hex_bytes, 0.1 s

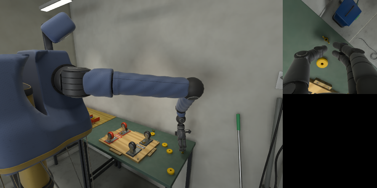R 334 761 1057, 6 100 -6, 1 -6 -100, 14, tips 0 -19 176, 15 17 178, -15 18 178. Base. Camera 826, 0 26 97, 100 1 0

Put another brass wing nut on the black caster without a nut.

8087FB87B8038007E3E81800800800800800800800800800800800800
